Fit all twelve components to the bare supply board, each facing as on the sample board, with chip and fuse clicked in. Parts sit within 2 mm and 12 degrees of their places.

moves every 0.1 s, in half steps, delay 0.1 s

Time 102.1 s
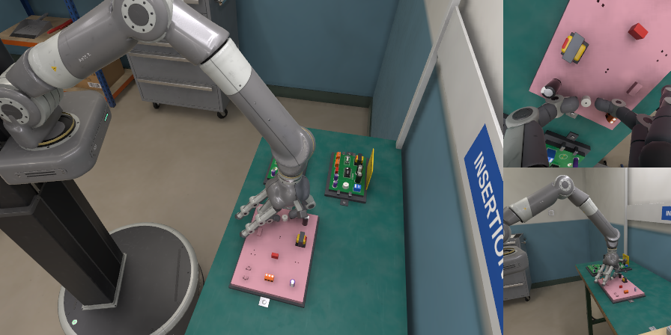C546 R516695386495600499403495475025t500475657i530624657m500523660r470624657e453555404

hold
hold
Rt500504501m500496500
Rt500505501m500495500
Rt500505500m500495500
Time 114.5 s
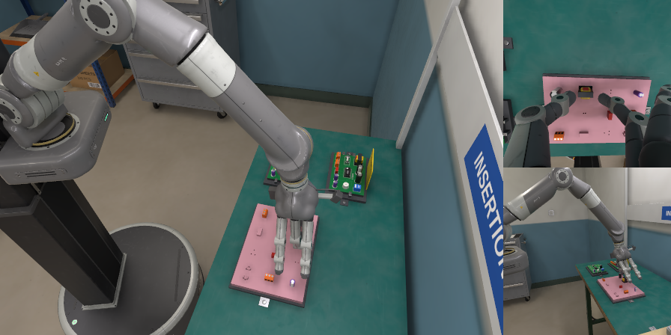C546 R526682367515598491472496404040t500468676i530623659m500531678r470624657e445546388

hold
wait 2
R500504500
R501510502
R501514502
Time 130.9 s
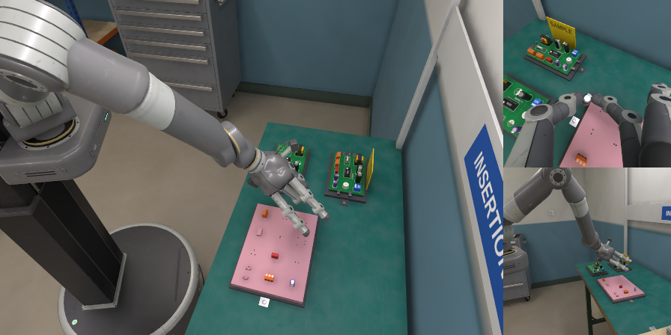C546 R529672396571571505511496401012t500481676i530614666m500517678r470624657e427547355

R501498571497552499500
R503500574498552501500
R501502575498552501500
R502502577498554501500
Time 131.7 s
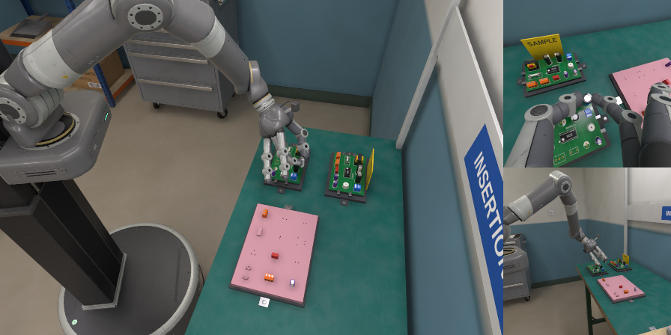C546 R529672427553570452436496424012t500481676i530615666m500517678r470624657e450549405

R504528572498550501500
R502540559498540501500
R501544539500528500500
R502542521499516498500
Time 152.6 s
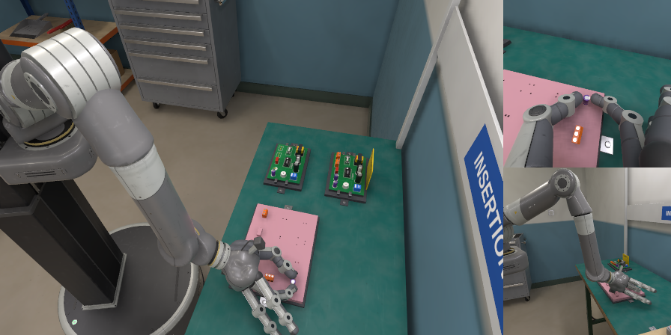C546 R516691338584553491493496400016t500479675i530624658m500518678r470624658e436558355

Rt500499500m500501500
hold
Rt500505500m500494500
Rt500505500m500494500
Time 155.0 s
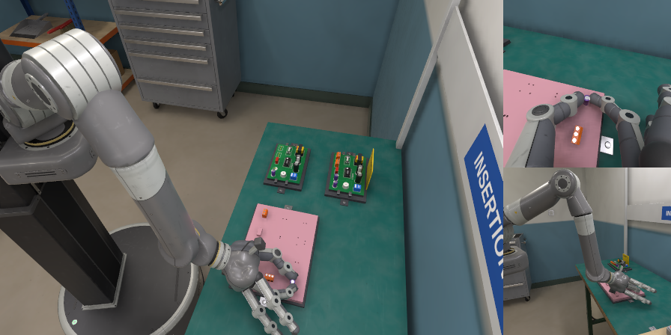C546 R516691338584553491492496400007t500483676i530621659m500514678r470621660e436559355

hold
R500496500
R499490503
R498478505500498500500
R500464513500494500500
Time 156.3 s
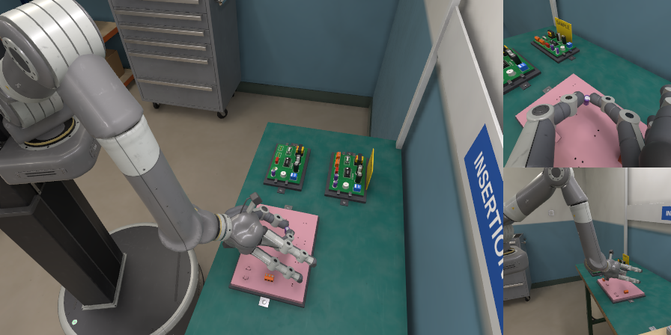C546 R514679370578553534543495410007t500483676i530623658m500514678r470622659e432548359

R500502618500444500500e535514534
R500500618500442500500
R499500616501442502500
R500502618501444502500
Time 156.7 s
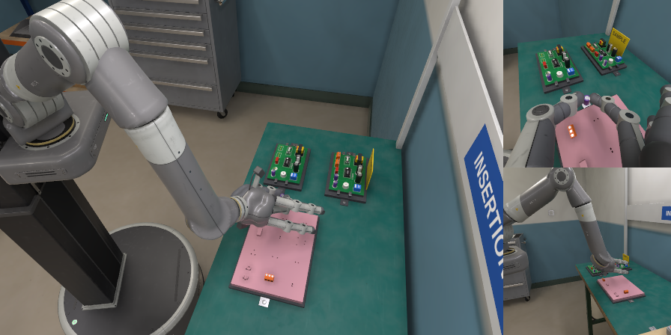C546 R513679397556553563577495436007t500483676i530623658m500514678r470622659e439551366

R501504617502446499500
R501508611502448499500
R499520594500456500500
R500532573500466500500
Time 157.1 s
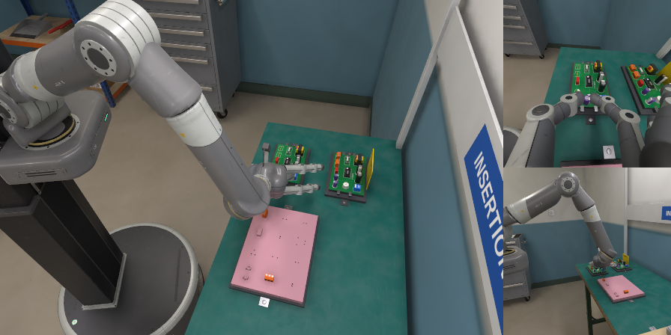C546 R512680423525553581596495473007t500483676i530623658m500514678r470622659e448557376

R501534544500480500500
R501530520500492500500
R498520505
R500510500
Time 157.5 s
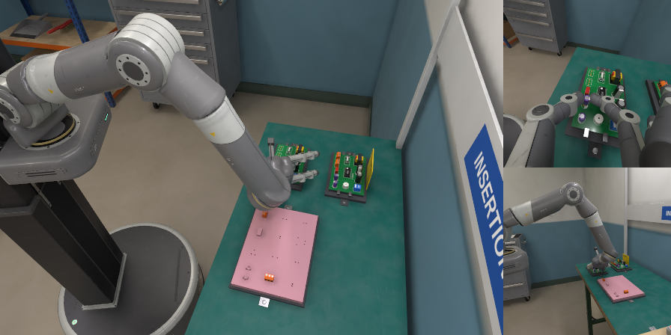C546 R512687434510553584599496491007t500483676i530623658m500514678r470622659e454566382

hold
R500500500
hold
R500500500
hold
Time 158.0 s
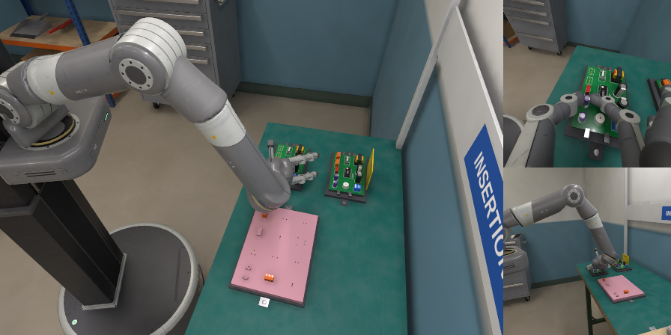C546 R512688434510553584599496490007t500483676i530623658m500514678r470622659e454567382

hold
R497502499502502499500
R497502499504506500500
R497502499
R498504501
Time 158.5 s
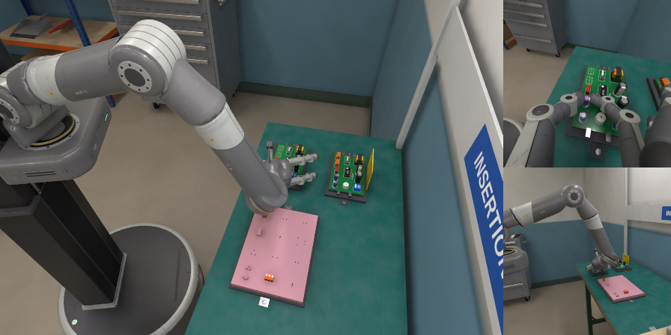C546 R511689434513551585599496488007t500483676i530623658m500514678r470622659e454567381

R501506502
R500506500
R500506500
R500506500
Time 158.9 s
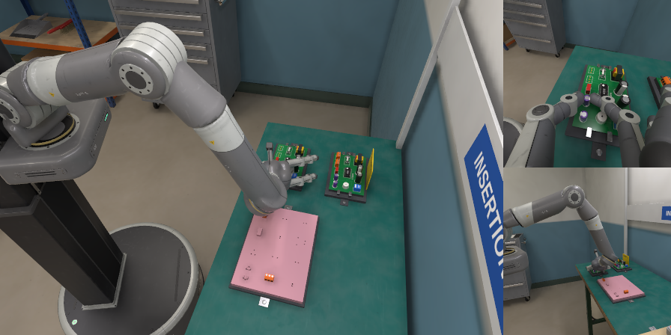C546 R511690434513551585599496488007t500483676i530623658m500514678r470622659e454568381

hold
hold
Rt500507498i500501499m500489496r500502499
Rt500502499m500496498r500501500
Rt500499500i500499500m500501500r500499501
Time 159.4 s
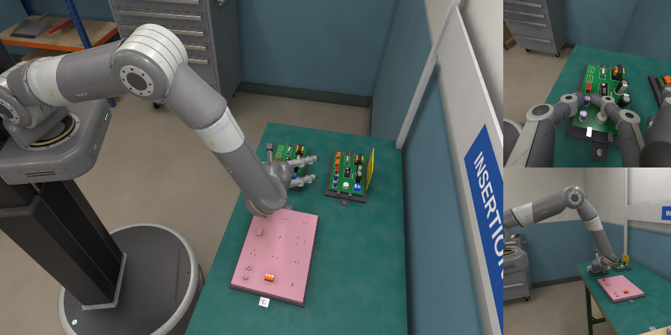C546 R511691434513551585599496488007t500483676i530623658m500514678r470623658e455569380

Rt500498500i500499501m500502500r500499500
Rt500497500m500503500
Rt500496500m500503500r500500499
hold
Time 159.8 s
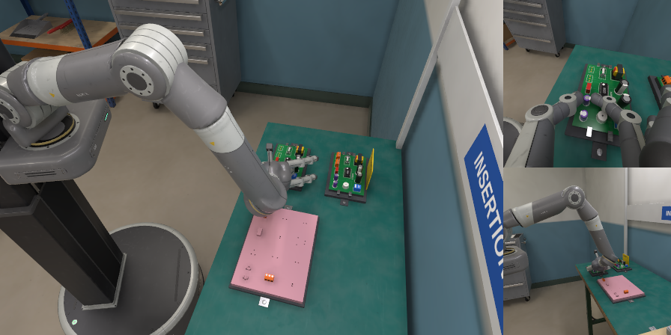C546 R511691434513551585599496488012t500481676i530623658m500516678r470622659e455569381

Rt500498500i500501499m500502500r500501500
hold
Rm500501500r500502499
R500498500i500501499
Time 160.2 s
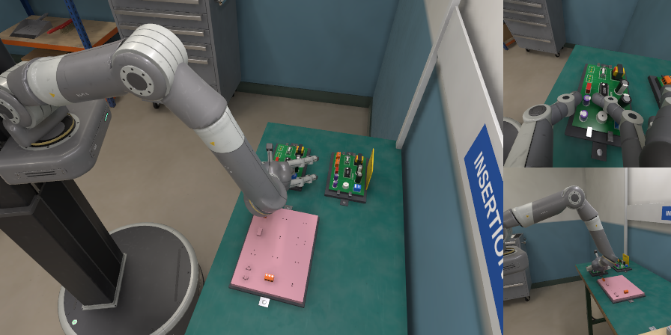C546 R511691434513551585599496488017t500478676i530623658m500519678r470624658e455569381

R500490500
R500480500
R500476500
R500480500
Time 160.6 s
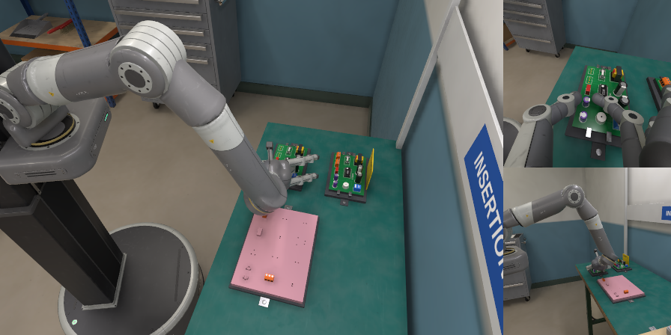C546 R511688434513551585599496488017t500478676i530624657m500519678r470625657e454567381

R500488500
hold
hold
R499498494t500496500m500504500
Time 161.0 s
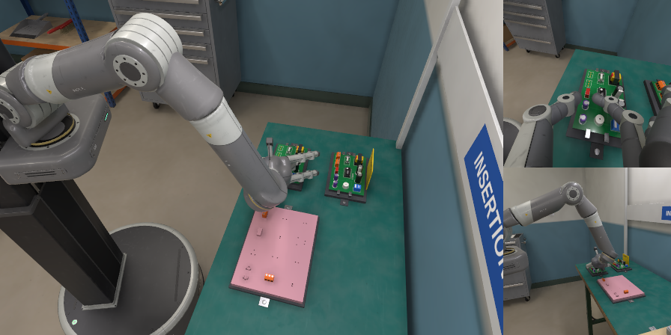C546 R511686434513551585599496488017t500478676i530624657m500519678r470625657e453565381

R497496484500502500500t500494500m500506500
R496492460
R494490432500504500500
R491492400500506500500
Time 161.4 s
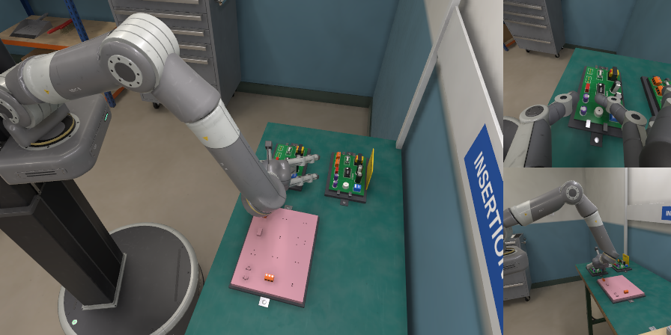C546 R511684427514551585599496486028t500473676i530624657m500524678r470625657e452564379

R488496379500508500500
R488498370500508500500
R487500368499508503500
R487500368499508503500
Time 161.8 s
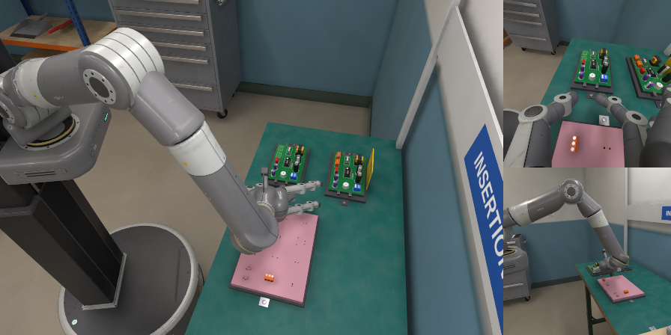C546 R508683400519552583598496480029t500473676i530624657m500525678r470625657e447564368

R487500368500508500500
R487500368500506500500
R488502366498508501500
R490500369498508501500
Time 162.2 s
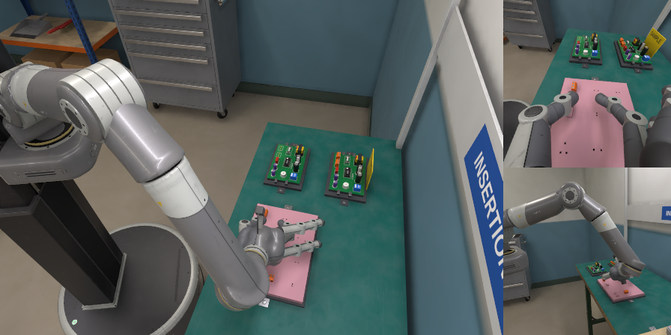C546 R506683370523552582597496475029t500473676i530624657m500525678r470625657e442570355

R488500379500508500500
R490506398500506500500
R493510421500506500500
R497512453
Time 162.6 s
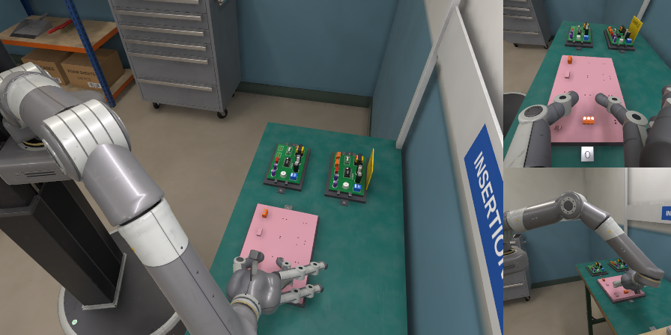C546 R504684345527553580595497470029t500473676i530624657m500525678r470625657e436580344

R498512479
R499510494
R500506500
hold
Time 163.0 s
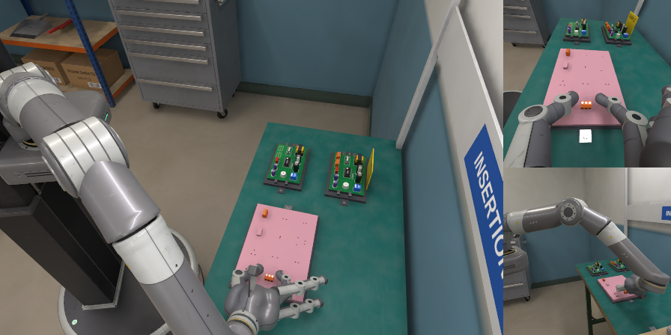C546 R503687340528553580595497469029t500473676i530624657m500525678r470625657e434585340

hold
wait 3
R502504499
R502510499
R500516500
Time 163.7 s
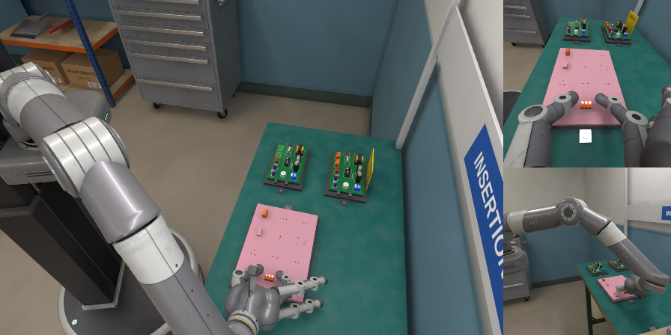C546 R504687340528553580595497469029t500473676i530624657m500525678r470625657e434586340

R498516501e494512492
R500514500e496510495
R500510500
R501506502
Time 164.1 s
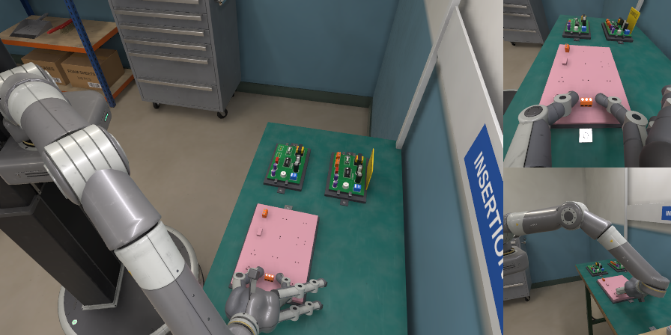C546 R503690340528553580595497469029t500473676i530624657m500525678r470625657e434589339

hold
hold
Rt500504500m500495500
Rt500505500
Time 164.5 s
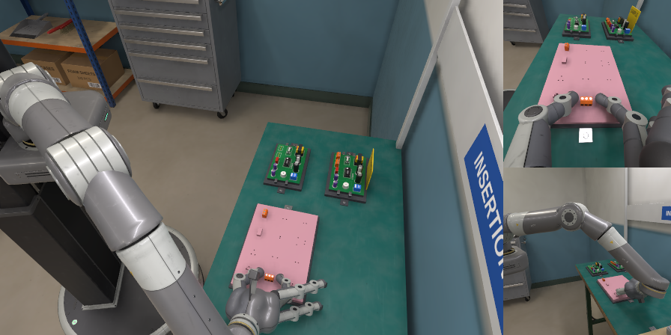C546 R504691340528553580595497469029t500473676i530624657m500525678r470625657e434589339

Rt500505500m500495500
Rt500505500m500494500
Rt500505500m500494500
Rt500503499i500499501m500496498
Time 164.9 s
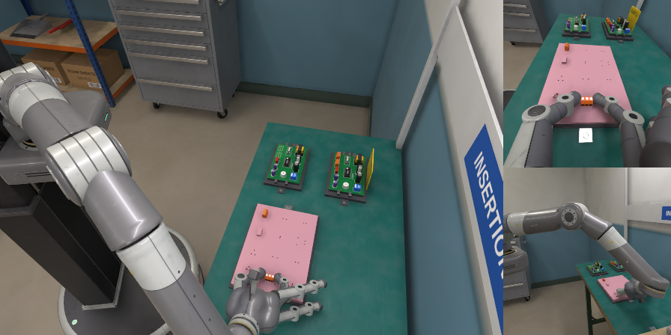C546 R504691340528553580595497469019t500477676i530624657m500520679r470625657e434589340

Rt500506498i500496503m500490496r500497503
Rt500509496i500493506m500485493r500492506
Ri500492506r500492507
Rt500510496i500492506m500484494r500492506
